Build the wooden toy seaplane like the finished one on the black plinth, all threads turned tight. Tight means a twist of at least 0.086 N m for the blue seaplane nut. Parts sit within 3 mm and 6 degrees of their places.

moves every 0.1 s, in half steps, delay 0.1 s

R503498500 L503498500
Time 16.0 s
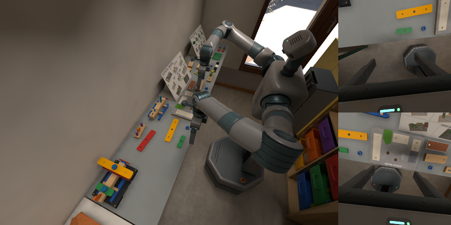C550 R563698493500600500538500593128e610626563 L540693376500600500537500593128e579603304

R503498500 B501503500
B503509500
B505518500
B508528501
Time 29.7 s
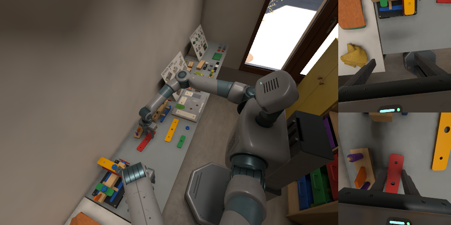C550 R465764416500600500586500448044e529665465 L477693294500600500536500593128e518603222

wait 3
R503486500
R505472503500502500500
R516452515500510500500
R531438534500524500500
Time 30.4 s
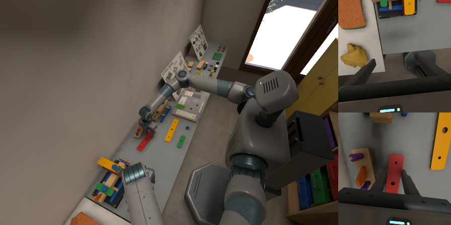C550 R466760417500600500585500447044e529662466 L477693293500600500536500593128e518603222

R556428563500544500500
R576424590500562500500
R590424610500574500500e589442603 Le495498504
R594426620499580498500e599444602
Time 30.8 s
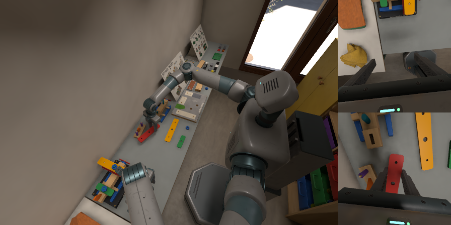C550 R476749429499600500565501424044e539654480 L477693294500600500536500593128e518603222

R589426627499582498500
R583428632499584498500
R574428637500584500500
R566428640500582500500
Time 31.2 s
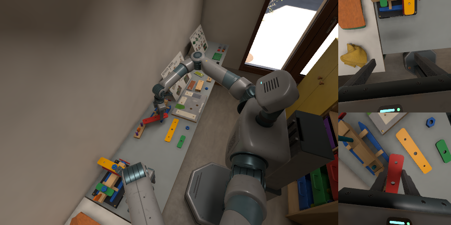C550 R489737450499600500524500403044e558646496 L478693294500600500536500593128e518603222

R558428642502582499500e603466557
R549432642500580497500e593466545
R542446630500572497500
R532464612500560500500
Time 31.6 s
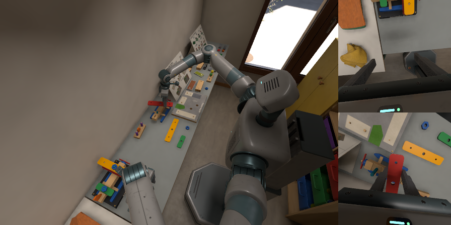C550 R498726473500600500479500402044e575640505 L478693294500600500536500593128e518603222

R522494578501544502500
R513518547501528502500
R507524520502516499500
hold
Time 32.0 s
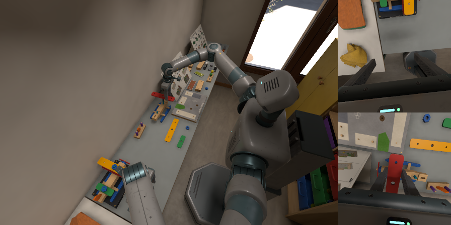C550 R500727484500600500459500409044e580641507 L478693294500600500536500593128e518603222

hold
R503500500501500502500
R503498500
hold
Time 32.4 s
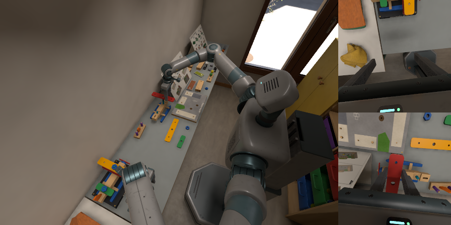C550 R500728484500600500458500409044e580642507 L478693294500600500536500593128e518603222

hold
hold
hold
R500498497
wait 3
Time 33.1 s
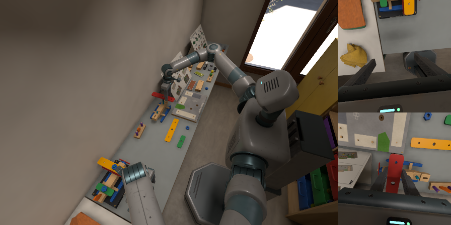C550 R500728484500600500458500409044e580642507 L478693294500600500536500593128e518603222

hold
R503504500
R504512502
R504520502
R501522502
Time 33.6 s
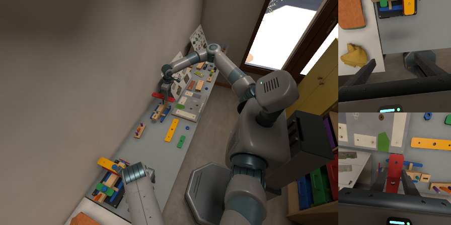C550 R500730484500600500458500409044e580643507 L478693294500600500536500593128e518603222

R503524500
R502526499
R503534500
R502542499
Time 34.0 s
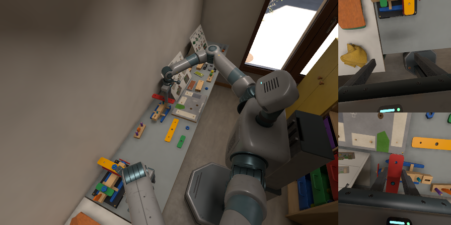C550 R500734484500600500458500409044e579645507 L478693294500600500536500593128e518603222

R503552500
R502556499
R502550499
R502542499e489518496
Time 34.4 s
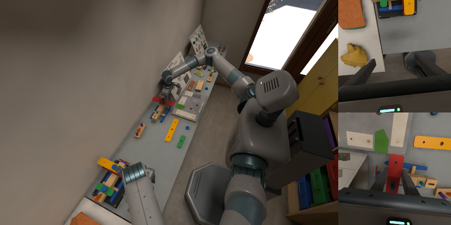C550 R500743484500600500458500409044e578649507 L478693294500600500536500593128e518603222

R502530499e489514496
R503522500e492506496
Re496506498
R501506502
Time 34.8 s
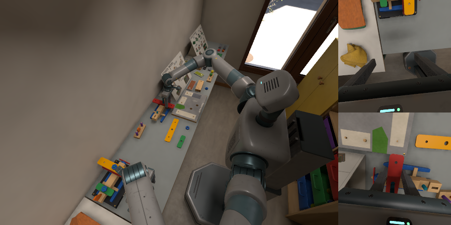C550 R500748484500600500458500409044e577651507 L478693294500600500536500593128e518603222

hold
hold
hold
R502498499500500500513
hold
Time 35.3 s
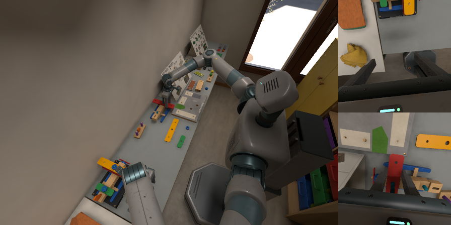C550 R500748484500600500458500409045e577651507 L478693294500600500536500593128e518604222

hold
R503498500
R503488500500496500500
R503470500500492500500
R500450497499478498500
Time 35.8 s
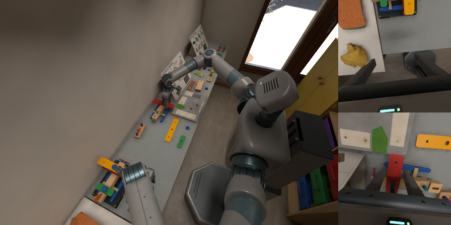C550 R500748484500600500459500409057e577650507 L478693294500600500536500593128e518604222

R500432494499460498500
R494420487497442497500
R489414478499430496500
R480416464499424496500e466458482
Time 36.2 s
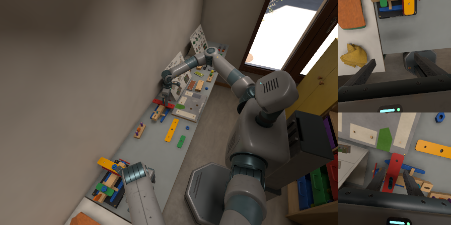C550 R500737483501600500481500402057e577646507 L478693294500600500536500593128e518604222

R473426452500420494500
R464440439502418496500
R456458430502418496500
R449476425502418496500
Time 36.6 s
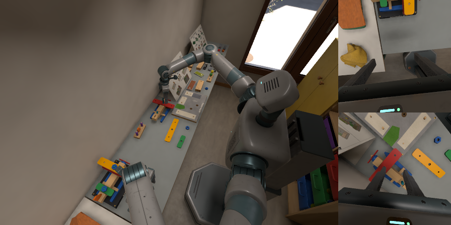C550 R495725475503600501527500404057e569640502 L478693294500600500536500593128e518603222

R444492424502420496500
R439504425502420496500
R438512427503420497500
R436520431503418497500e418514441
